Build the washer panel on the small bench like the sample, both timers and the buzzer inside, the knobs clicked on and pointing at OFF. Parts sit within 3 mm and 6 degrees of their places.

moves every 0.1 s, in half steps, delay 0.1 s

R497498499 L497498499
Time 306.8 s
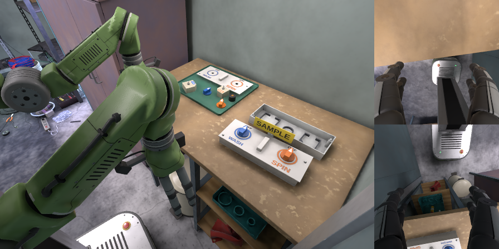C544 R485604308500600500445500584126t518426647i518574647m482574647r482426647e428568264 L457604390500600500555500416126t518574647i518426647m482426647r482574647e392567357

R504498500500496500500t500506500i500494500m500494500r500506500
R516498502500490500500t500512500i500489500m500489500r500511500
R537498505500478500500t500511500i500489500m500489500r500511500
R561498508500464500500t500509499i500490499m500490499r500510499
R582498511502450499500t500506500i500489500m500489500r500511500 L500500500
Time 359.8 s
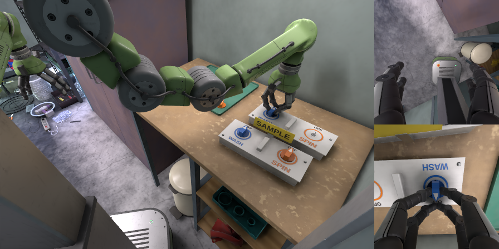C544 R577616386500600500431500573011t518485645i518513647m482507647r482493646e508572357 L355604410500600500599500513126t518574647i518426647m482426647r482574647e357567338

Rt500499499i500501499m500501499r500499499
Rt500495500i500506500m500506500r500494500
Rt500492501i500508500m500512500r500488500
Rt500493502m500512501r500489501
Rt500497502i500503501r500492501
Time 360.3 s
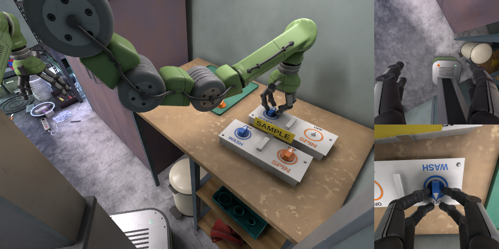C544 R577615386500600500431500573026t518478646i518520646m482517646r482483646e508572357 L355604410500600500599500513126t518574647i518426647m482426647r482574647e357567338

Rt500501501
R499488498m500502500
R496474500t500502500
R482460508500494500500r500499500
R461454520500488500500t500503500i500498500m500498500r500501500
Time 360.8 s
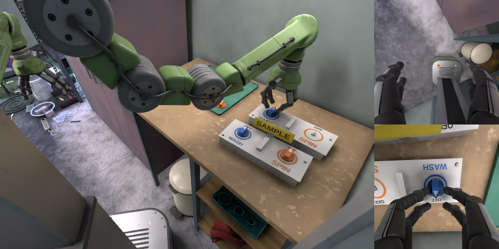C544 R576611387500600500430500572026t518479647i518521647m482521647r482480646e508570358 L355604410500600500599500513126t518574647i518426647m482426647r482574647e357567338

R434468538500482500500t500506498i500491497m500491497r500508497
R412488553500476500500t500501500i500498500m500498500r500502500
R402502560498470501500
R402508560498470501500i500503501
R401514558501470502500
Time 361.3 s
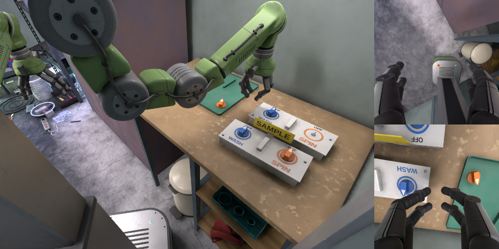C544 R554608401501600500416501554021t518481647i518518647m482518646r482482646e494572361 L355604410500600500599500513126t518574647i518426647m482426647r482574647e357567338

R405516556501472502500
R415518549501474502500m500501500
R430522540501480502500
R456524524501488502500
R479522512500494500500
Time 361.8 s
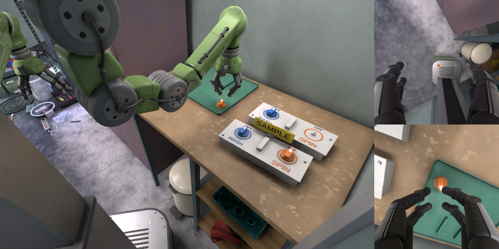C544 R534613413500600500407500536022t518481647i518519647m482519646r482482646e483577362 L355604410500600500599500513126t518574647i518426647m482426647r482574647e357567338

R493516503
R497508499
hold
Re494456492
R499498498
hold
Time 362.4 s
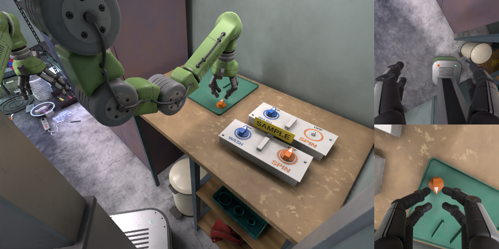C544 R533616414500600500406500535022t518481647i518519647m482519646r482482646e482579362 L355604410500600500599500513126t518574647i518426647m482426647r482574647e357567338

R499500498
R498512496
R498524496e497510497
R498530496e496510495
R497530497t500503500i500497500m500498500r500502500
R499520498t500505500i500495500m500495500r500504500
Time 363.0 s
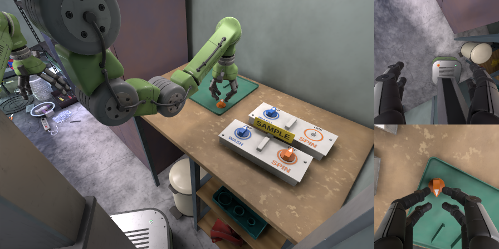C544 R533622413500600500406500535021t518481647i518519647m482519646r482482646e481582361 L355604410500600500599500513126t518574647i518426647m482426647r482574647e357567338

R499510498t500505500i500495500r500504500
Rt500505500i500495500m500495500r500504500
Rt500505500i500495500m500495500r500504500
Rt501500500i500500499m500495500r500505500
Rt500499499i500500499m500495500r500505500
